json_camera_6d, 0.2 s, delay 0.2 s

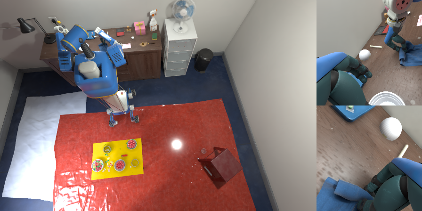R -726 -826 1854, 3 65 76, -9 -76 65, 0, tips 15 31 123, 21 45 124, 4 43 123. L -964 -804 1680, 17 44 88, -49 81 -31, 67, tips 15 -6 124, 21 -88 125, 4 -87 125. Base. Camera 1821, 0 -35 -94
{"right": {"position": [-0.726, -0.826, 1.854], "rotation": [-0.995, 0.090, -0.034, -0.090, -0.755, 0.649], "gripper": 0.000, "thumb": [0.015, 0.031, 0.123], "index": [0.021, 0.045, 0.124], "middle": [0.004, 0.043, 0.123]}, "left": {"position": [-0.964, -0.804, 1.680], "rotation": [0.853, 0.382, -0.357, -0.493, 0.814, -0.306], "gripper": 0.067, "thumb": [0.015, -0.006, 0.124], "index": [0.021, -0.088, 0.125], "middle": [0.004, -0.087, 0.125]}, "base": [0.000, 0.000, 0.000]}

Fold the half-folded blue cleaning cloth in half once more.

{"right": {"position": [-0.726, -0.825, 1.854], "rotation": [-0.995, 0.090, -0.034, -0.090, -0.755, 0.649], "gripper": 0.043, "thumb": [0.015, 0.015, 0.125], "index": [0.022, 0.076, 0.126], "middle": [0.004, 0.078, 0.126]}, "left": {"position": [-0.964, -0.804, 1.680], "rotation": [0.853, 0.382, -0.356, -0.493, 0.814, -0.307], "gripper": 0.066, "thumb": [0.015, -0.006, 0.124], "index": [0.021, -0.088, 0.125], "middle": [0.004, -0.087, 0.125]}, "base": [0.000, 0.000, 0.000]}
